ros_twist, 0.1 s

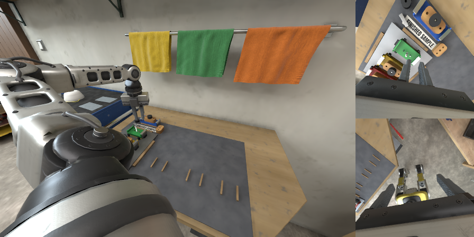R 280 -101 282, 0 0 -100, 0 -100 0, 110. L 213 593 123, 0 -1 -100, 88 -48 0, 21. Base. Head 56 32. Camera 90 74 431, 47 70 -54, 83 -56 0

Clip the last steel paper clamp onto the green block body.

right_twist: {linear: {x: 0.000, y: 0.000, z: 0.000}, angular: {x: 0.00, y: 0.00, z: 0.00}}
right_gripper: {position: 0.110}
left_twist: {linear: {x: -0.013, y: 0.217, z: -0.079}, angular: {x: -0.05, y: -0.04, z: 1.45}}
left_gripper: {position: 0.021}
cmd_vel: {linear: {x: 0.000, y: 0.000}, angular: {z: 0.00}}
head: {pan: 0.00, tilt: 0.00}
